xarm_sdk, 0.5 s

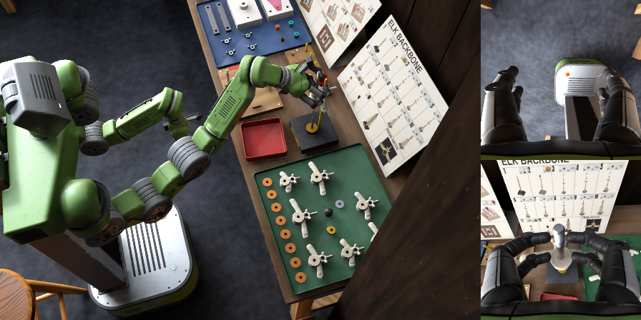R 789 2 1079, 80 -1 -60, -2 -100 0, 20, tips 18 -21 129, 18 15 128, -18 24 131, -18 -23 130. L 342 184 715, 0 0 -100, 0 -100 0, 126, tips 18 74 147, 18 -74 147, -18 -74 147, -18 74 147. Base. Camera 401 -746 2196, 7 47 -88, 96 -28 -7
right.set_servo_cartesian([788.7, 1.6, 1079.2, -179.9, -53.0, -1.2])
right.set_gripper_position(132)
right.move_thumb(18.4, -20.8, 128.8)
right.move_index(18.4, 14.8, 127.9)
right.move_middle(-18.4, 23.6, 130.6)
right.move_ring(-18.4, -23.4, 130.3)
left.set_servo_cartesian([342.3, 184.3, 715.2, 179.9, 0.0, 0.1])
left.set_gripper_position(850)
left.move_thumb(18.4, 74.0, 146.6)
left.move_index(18.4, -74.1, 146.5)
left.move_middle(-18.4, -74.1, 146.5)
left.move_ring(-18.4, 74.1, 146.5)
base.move(0.0, 0.0, 0.0)

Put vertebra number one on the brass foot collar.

right.set_servo_cartesian([788.4, 1.3, 963.9, -180.0, -52.8, -1.1])
right.set_gripper_position(133)
right.move_thumb(18.4, -20.7, 128.7)
right.move_index(18.4, 14.6, 127.7)
right.move_middle(-18.4, 16.5, 128.0)
right.move_ring(-18.4, -16.3, 127.6)
left.set_servo_cartesian([342.4, 184.2, 715.1, 179.9, 0.0, 0.1])
base.move(0.0, 0.1, 0.0)
